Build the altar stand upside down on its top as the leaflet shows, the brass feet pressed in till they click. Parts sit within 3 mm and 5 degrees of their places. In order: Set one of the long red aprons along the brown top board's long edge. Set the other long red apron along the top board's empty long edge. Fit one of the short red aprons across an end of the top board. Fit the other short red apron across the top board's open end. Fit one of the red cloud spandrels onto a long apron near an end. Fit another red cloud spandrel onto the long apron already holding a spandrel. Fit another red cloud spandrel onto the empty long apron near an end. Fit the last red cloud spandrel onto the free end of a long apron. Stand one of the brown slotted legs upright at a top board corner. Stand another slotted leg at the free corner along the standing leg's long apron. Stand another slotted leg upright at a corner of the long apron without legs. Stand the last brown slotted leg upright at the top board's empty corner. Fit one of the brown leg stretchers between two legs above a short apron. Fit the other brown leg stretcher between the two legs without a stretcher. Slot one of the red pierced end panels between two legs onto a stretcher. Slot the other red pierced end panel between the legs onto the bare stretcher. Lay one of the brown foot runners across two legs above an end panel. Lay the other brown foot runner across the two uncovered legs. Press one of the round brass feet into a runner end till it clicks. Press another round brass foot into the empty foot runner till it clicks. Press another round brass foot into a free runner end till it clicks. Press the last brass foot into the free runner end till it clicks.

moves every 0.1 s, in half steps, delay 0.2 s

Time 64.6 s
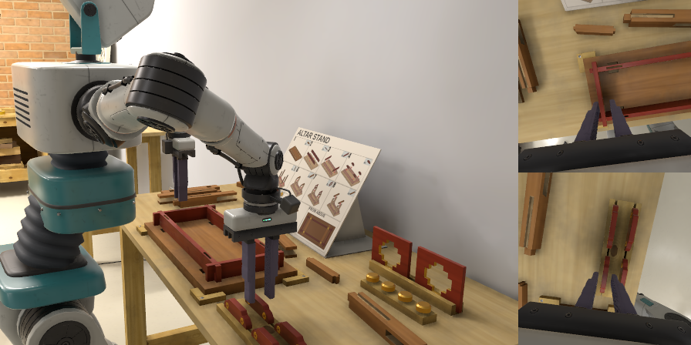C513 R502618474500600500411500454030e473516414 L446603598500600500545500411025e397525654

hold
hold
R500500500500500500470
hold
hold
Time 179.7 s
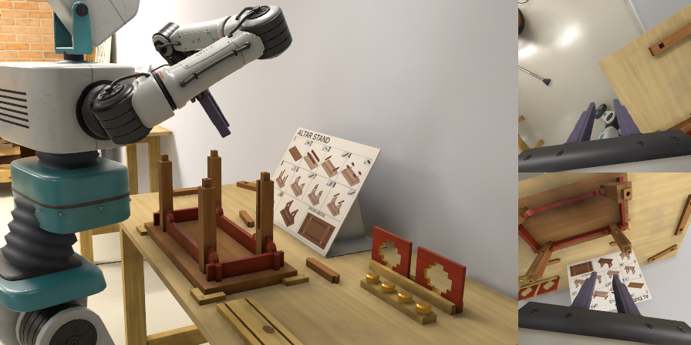C513 R484553576544585529493471596038e508497499 L371589651500600500600500508043e300531628

R580536446507528524500e518552398
R578540448506528525500e507548404
R575544448505528524500
R575548448505528521500
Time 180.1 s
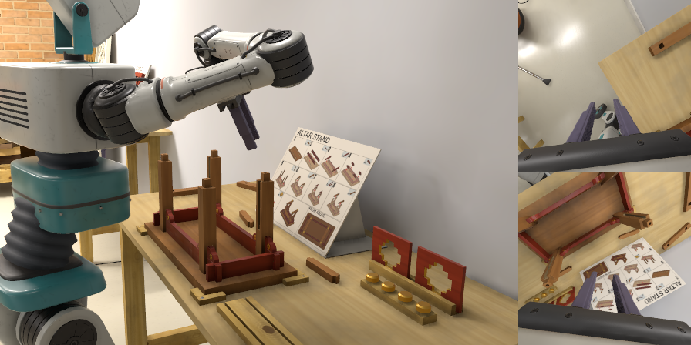C513 R502560564533591527519466592038e513509476 L371589651500600500600500508043e300531628

R573552448503528523500
R571554449503530523500
R568556449502530521500
R566560449499530521500
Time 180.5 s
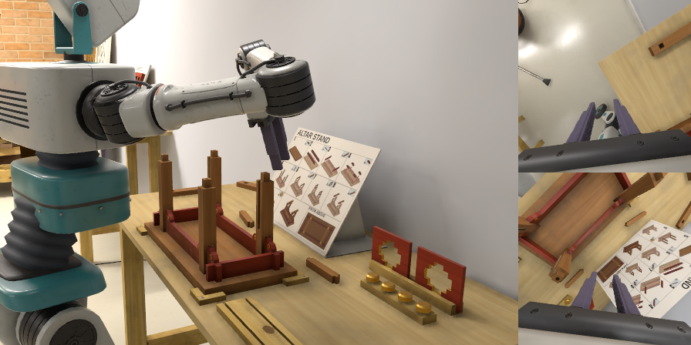C513 R518571552521595524544469584038e511520461 L371589651500600500600500508043e300531628

R563564449499530521500
R559568448499530521500
R551572447499530521500
R544576448498530520500
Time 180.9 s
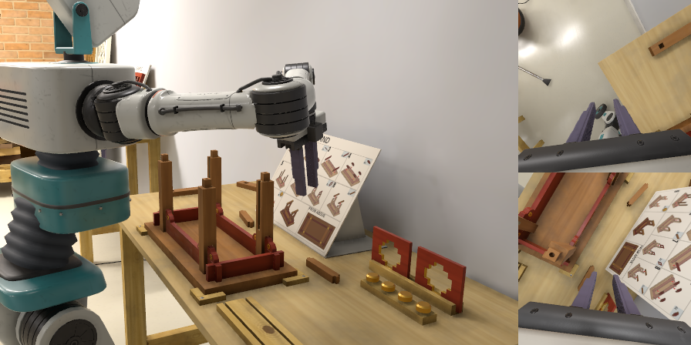C513 R533585541509597520567479571038e509526454 L371589651500600500600500508043e300531628

R529582450495530520500
R515584453493530519500e496512496
R497568463496524516500e494508492
R484548476497516509500e496506490
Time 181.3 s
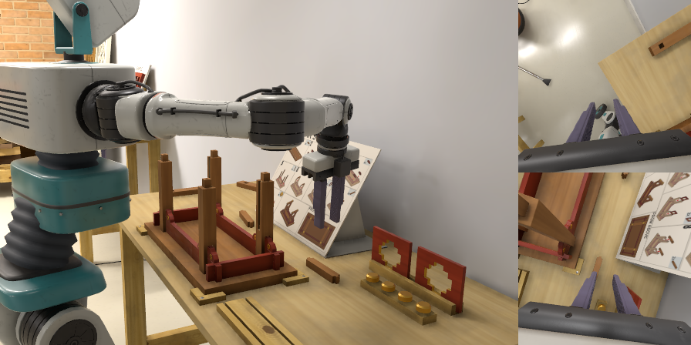C513 R541602529497599517584493554038e508530452 L371589651500600500600500508043e300531628

R486526489499510504500
hold
R500498500500500500500
R501498501
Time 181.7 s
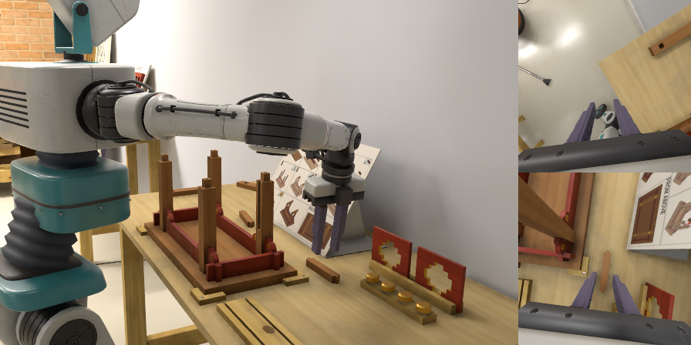C513 R539612525492598516590500544038e507531450 L371589651500600500600500508043e300531628

R501502501
R500514503500498500500
R499528507
R497538509500498500500
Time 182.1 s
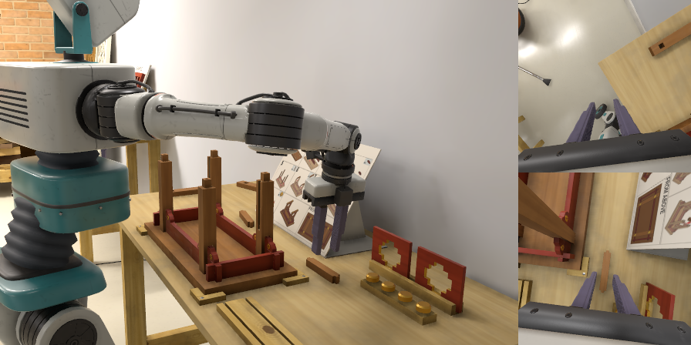C513 R539612525492598516589500545038e507531451 L371589651500600500600500508043e300531628

R497544509
R497544506
R497540506
R499524504
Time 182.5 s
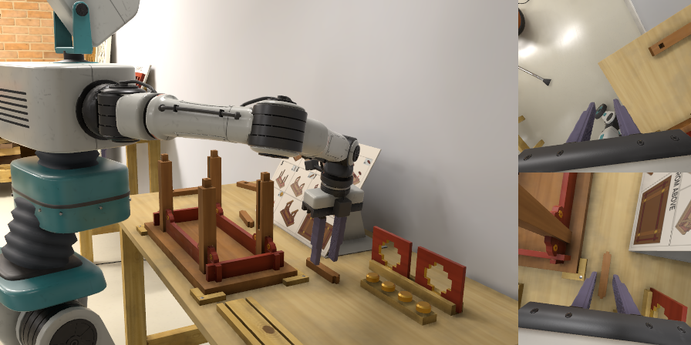C513 R538621527492598515589500546038e509533454 L371589651500600500600500508043e300531628

hold
hold
R500498500500500500462
hold
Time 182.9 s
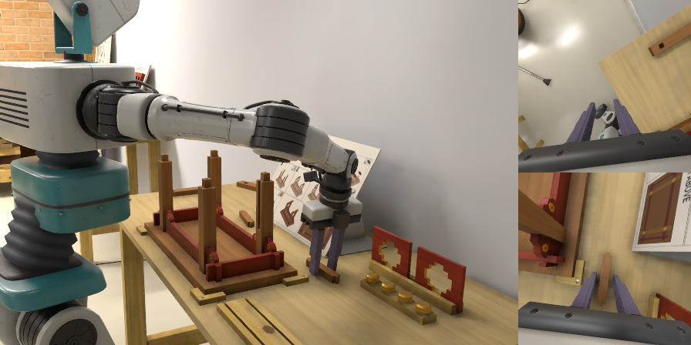C513 R538625527492598515589500546038e509534455 L371589651500600500600500508043e300531628

R500500500
hold
hold
hold
hold
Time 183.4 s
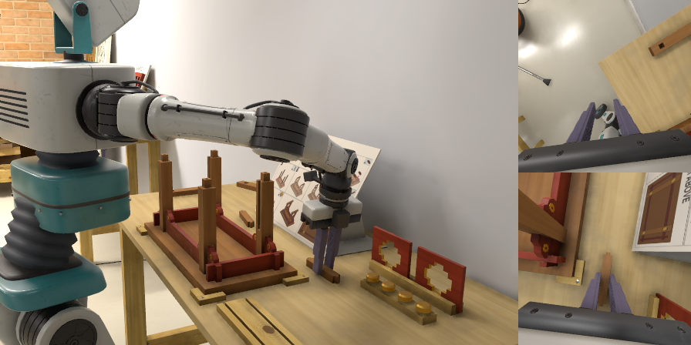C513 R538625527492598515589500546019e509534455 L371589651500600500600500508043e300531628

hold
R500476500
R501450501499496499500
R509432503499484499500
R517422505499474499500
R520416505497468497500
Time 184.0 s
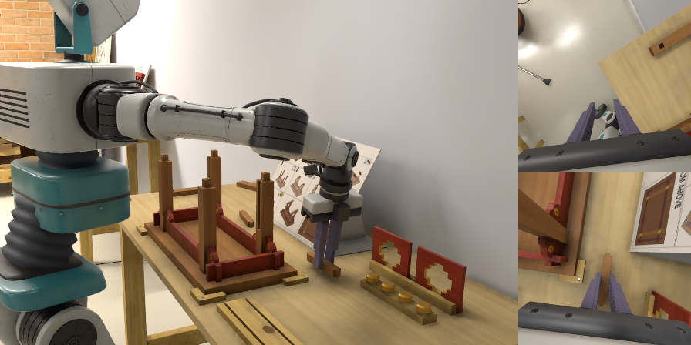C513 R538618527492599515588500548019e509532453 L371589651500600500600500508043e300531628

R517414505497464497500e507476518
R514414505497464497500e509474522
R509414506497464497500e507474521
R501414504497464500500
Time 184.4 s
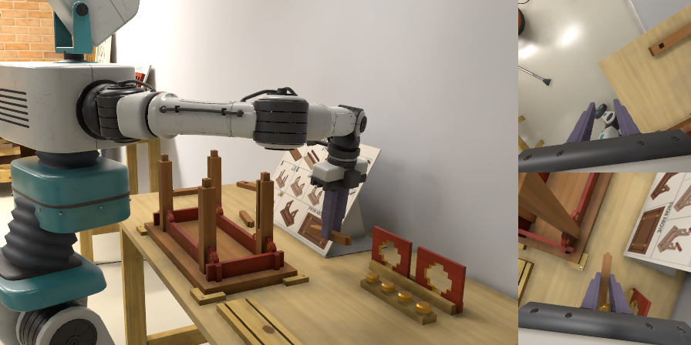C513 R542599528491599511573499569019e510527457 L371589651500600500600500508043e300531628

R497412506497466500500
R490414504499466499500
R479416505499464499500
R470420502497464500500
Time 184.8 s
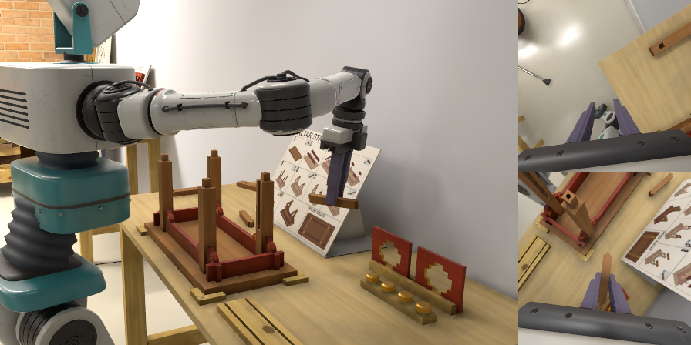C513 R543579530490599507551499586019e512522461 L371589651500600500600500508043e300532628

R462424502499464501500
R449430501499466501500
R436440497499466501500
R426454496497464503500e496480499
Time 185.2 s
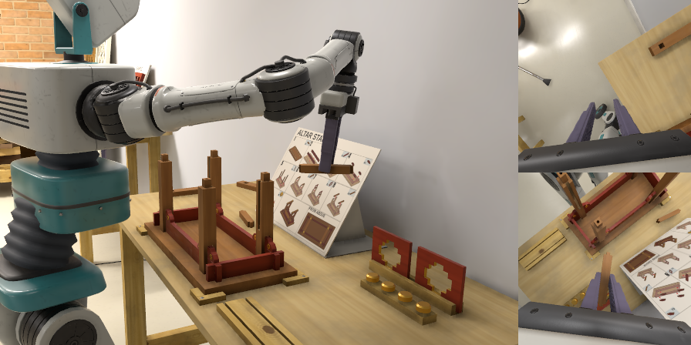C513 R535562530488599503526500597019e512517463 L371589651500600500600500508043e300532628

R421466496499464504500e494482494
R416482494499464504500
R414496492499466504500
R414512489500466506500
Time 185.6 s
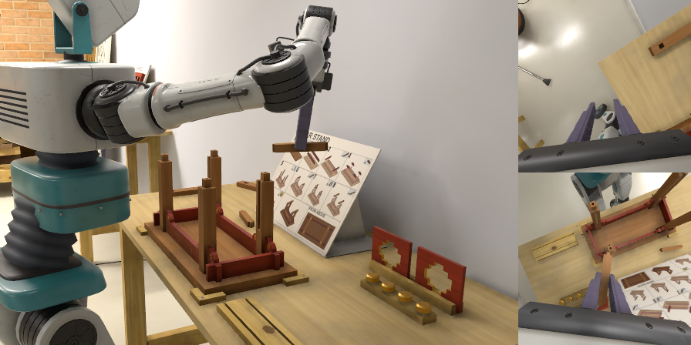C513 R519552529488599499498501600019e510514462 L371589651500600500600500508043e300531628

R415524487500466506500
R419536486500466506500
R426544487500466506500
R443542490500472506500
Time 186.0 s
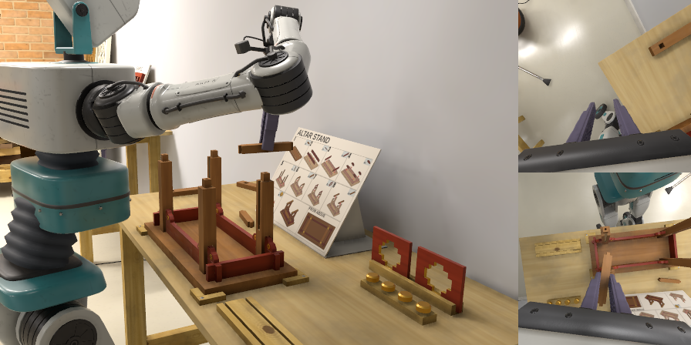C513 R500555527487599495472501596019e510515459 L371589651500600500600500508043e300531628

R463534492500480506500
R482518496
R493506499
hold
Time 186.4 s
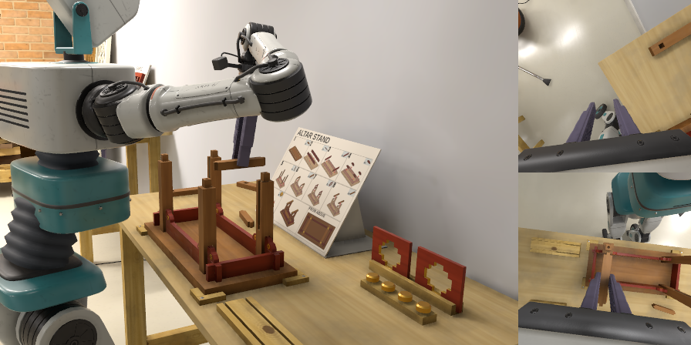C513 R489563524485599492454500589019e510518458 L371589651500600500600500508043e300531628

hold
R500512500
R500524500
R500528500
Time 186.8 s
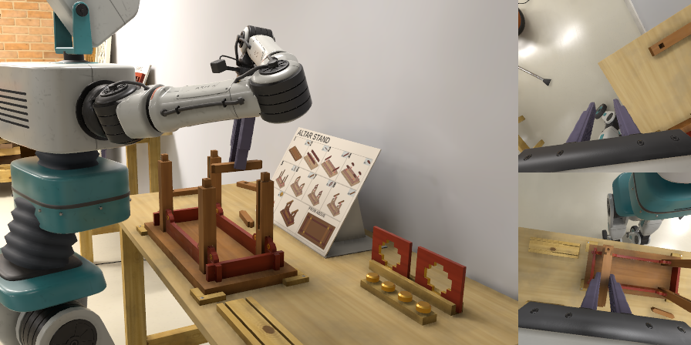C513 R489565524485598492454500589019e510518458 L371589651500600500600500508043e300531628

R501528499
R500520500
R500512500
R500506500
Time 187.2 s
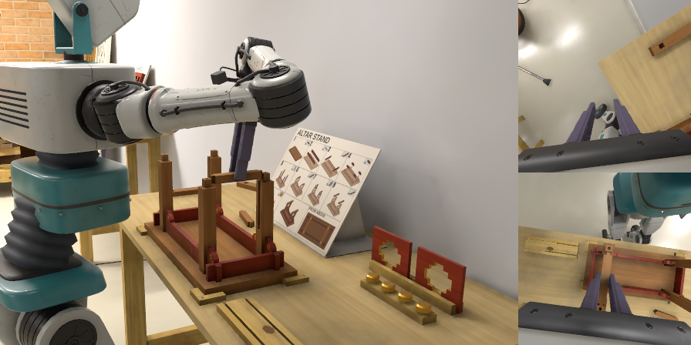C513 R489570524485598492454500589019e510520457 L371589651500600500600500508043e300531628

R500504500
R501502501
R503500503
R500500503
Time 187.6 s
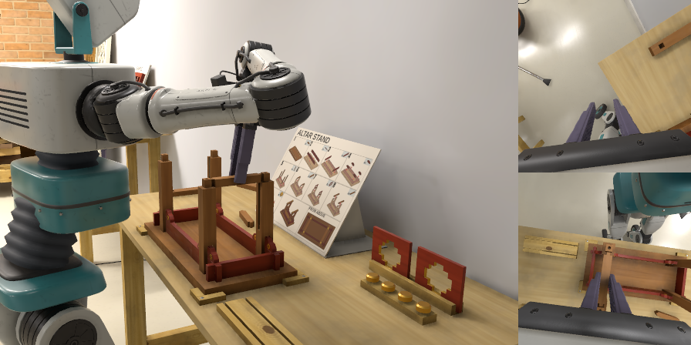C513 R489571524485598492454500589019e510521457 L371589651500600500600500508043e300531628

hold
R496500499
R497500497
R501500496
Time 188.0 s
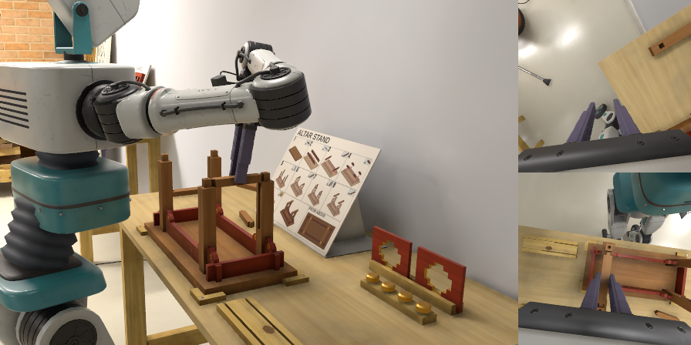C513 R489571524485598492454500589019e510520457 L371589651500600500600500508043e300531628

R503500497
R503502500
R500504503
hold
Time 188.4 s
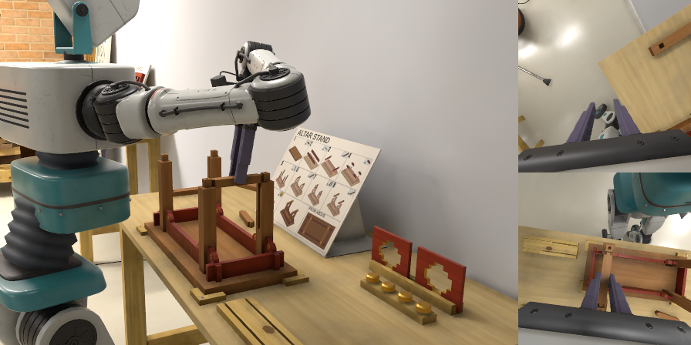C513 R489572524485598492454500589019e510521456 L371589651500600500600500508043e300531628

hold
hold
R500522500
R500542500
R500548500e499508496
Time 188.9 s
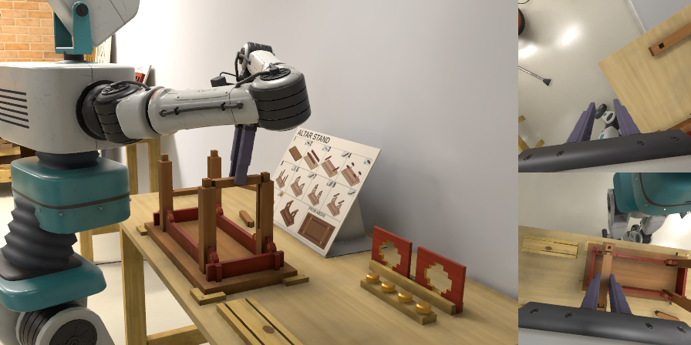C513 R489573524485599492454500589019e510521456 L371589651500600500600500508043e300531628

R500546500
R500546500
R500546500
R500546500
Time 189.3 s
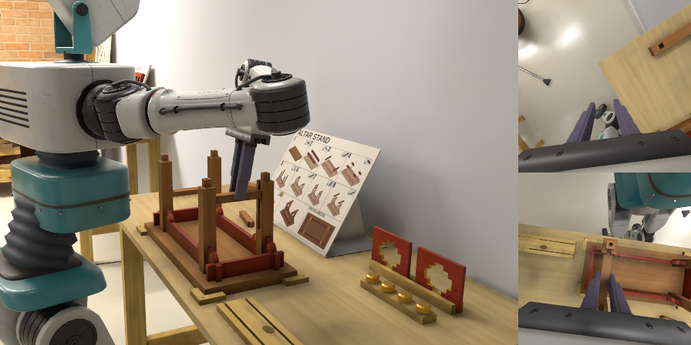C513 R489583524485598492454500589019e510524455 L371589651500600500600500508043e300531628

R500546500
R500546500
R500544500
R500530500
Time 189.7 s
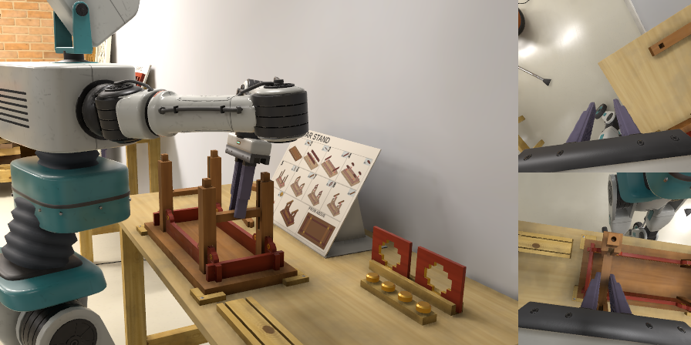C513 R489594524484598492454500589019e510527455 L371589651500600500600500508043e300531628

R500514500
R500506500
R500506500
hold
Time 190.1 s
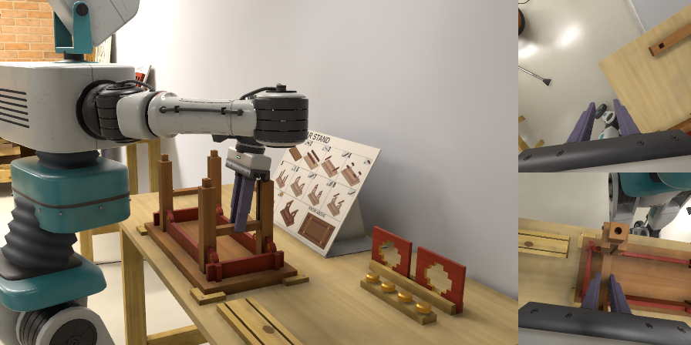C513 R489599524485598492454500589019e510528455 L371589651500600500600500508043e300531628

hold
R500502500500500500514
hold
hold
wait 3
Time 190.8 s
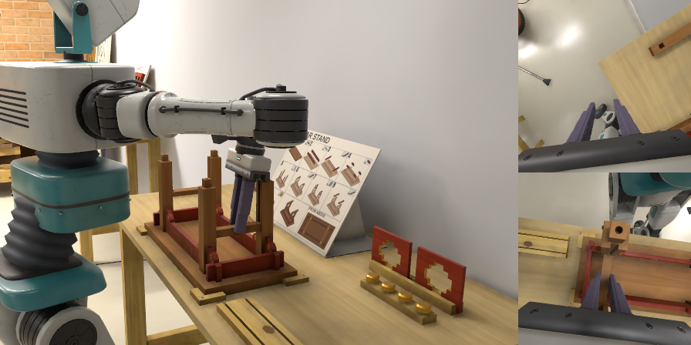C513 R489600524485599492454500589022e510528455 L371589651500600500600500508043e300531628

hold
hold
R500482500
R500462500
R500442500
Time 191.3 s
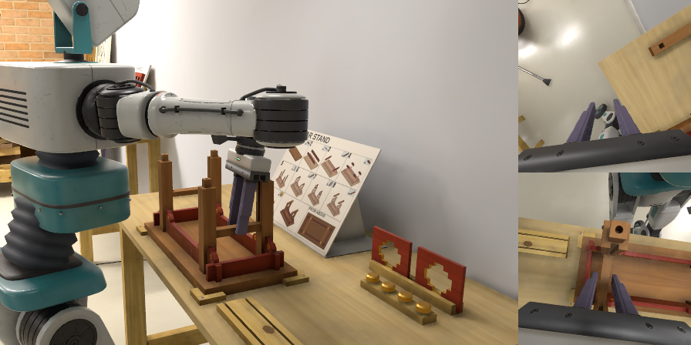C513 R489599524485598492454500589033e510528455 L371589651500600500600500508043e300531628

R500430500
R500424500e499470504
R500424500499498501505e500468508
R500426500e502476510
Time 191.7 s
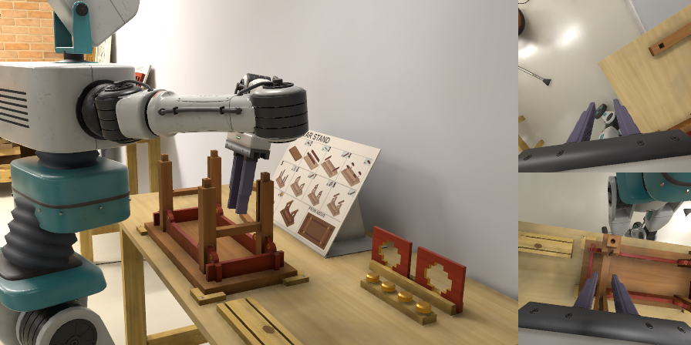C513 R489584524485599492454500589033e509524455 L371589651500600500600500508043e300531628

R500428503
R500436520500492500500
R501452540503484500500
R503484566504474499500
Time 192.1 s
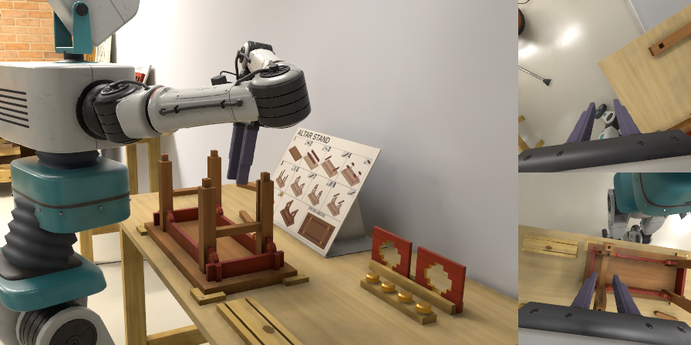C513 R489568526485599492452500587038e510518459 L371589651500600500600500508043e300531628

R503512586507468498500
R503530592507466498500
R503536592507466498500
R503538592507464498500
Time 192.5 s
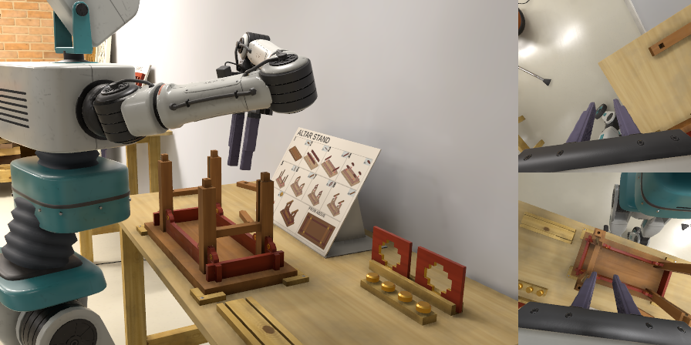C513 R489568543487599493433497574038e514515476 L371589651500600500600500508043e300531628

R503540592508464497500e501502582
R503544592508466497500
R503544589508466497500
R503546589508464497500
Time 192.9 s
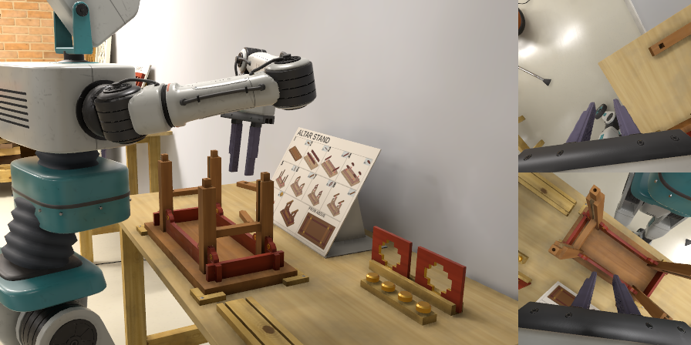C513 R490577563490599494416495554038e515517495 L371589651500600500600500508043e300531628

R503548589506464497500
R504548588506466497500
R506548589507466496500
R504550588507464496500
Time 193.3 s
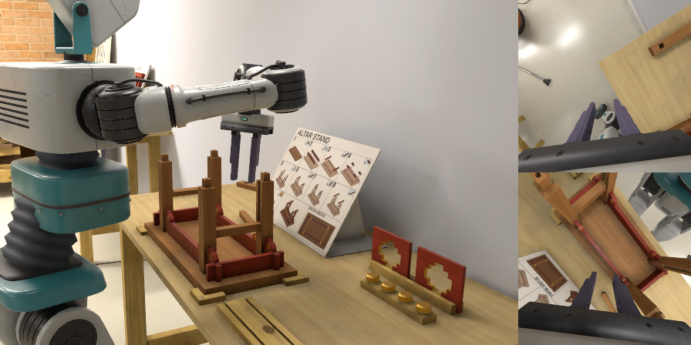C513 R490587583493600495404495529038e512521513 L371589651500600500600500508043e300531628

R503550586507464496500
R506552586507466496500
R507554585507466496500
R506556583504464496500
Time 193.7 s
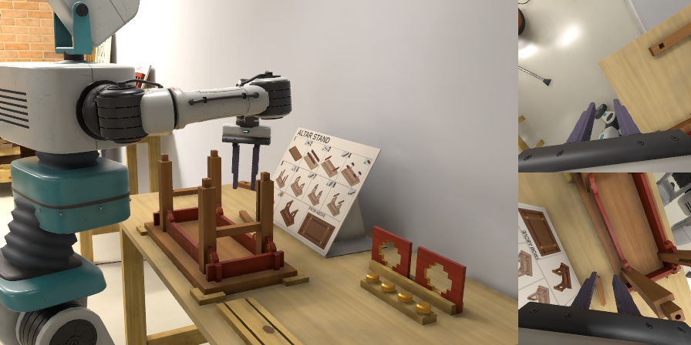C513 R491598602496600497400496502038e504527529 L371589651500600500600500508043e300531628

R504556579504464496500
R502550561506472494500
R505540538504480496500
R505522518
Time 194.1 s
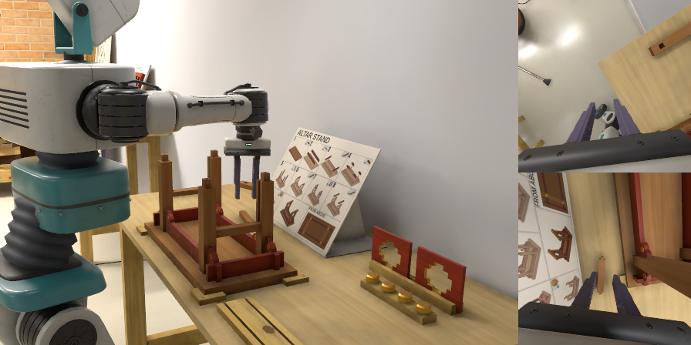C513 R491609618499600498403498478038e492534544 L371589651500600500600500508043e300531628

hold
R501502501501500499500
hold
R500502500
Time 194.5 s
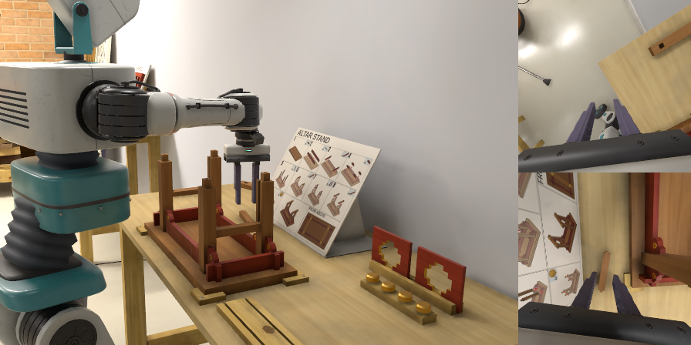C513 R491612620500600499404500473038e490536546 L371589651500600500600500508043e300531628

R501514501
R503530500501500499500
R500540500
R501542501
R501544501
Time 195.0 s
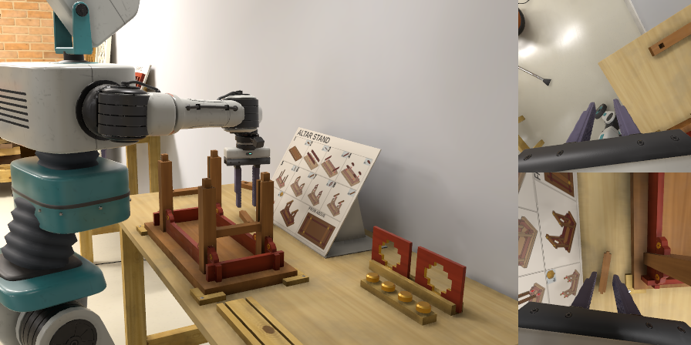C513 R492616620500600500404500473038e489538546 L371589651500600500600500508043e300531628

R500540500
R500524500
R500508500
hold
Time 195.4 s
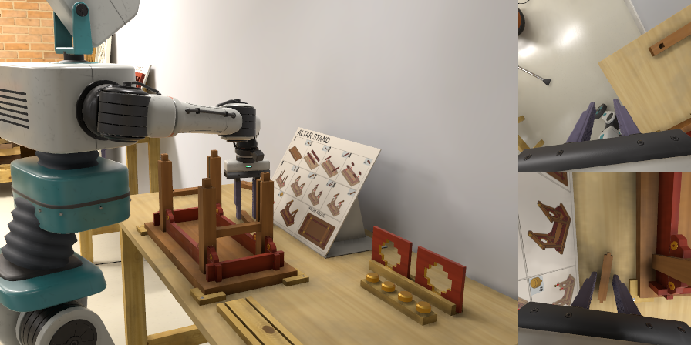C513 R492625620500600500404500473038e488543547 L371589651500600500600500508043e300531628

R500500500500500500462
hold
hold
hold
hold
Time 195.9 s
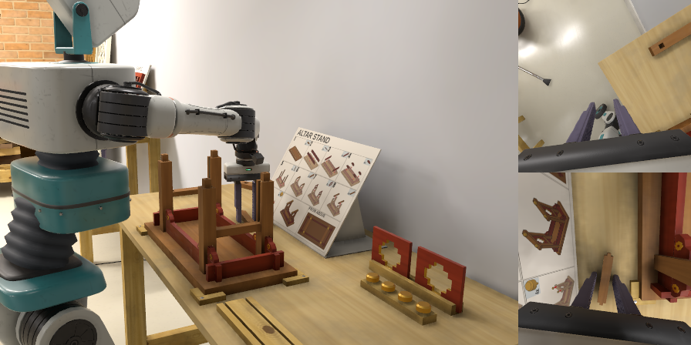C513 R492626620501600500404500473038e488543547 L371589651500600500600500508043e300531628

hold
hold
hold
R500474500
R501446501500502500500
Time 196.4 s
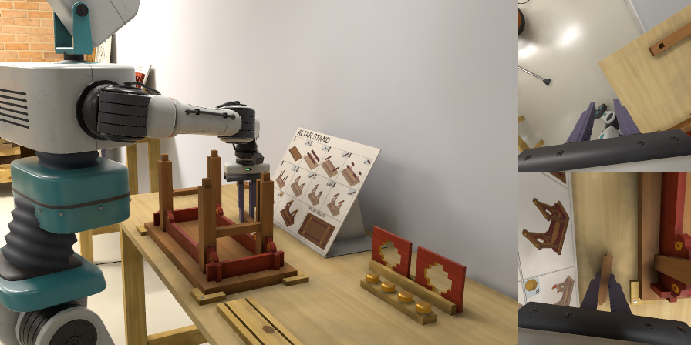C513 R492626620501600500404500473019e488543547 L371589651500600500600500508043e300531628

R510422507500514500500
R519408512500530500500
R520398514499536501500
R514396511499538501500
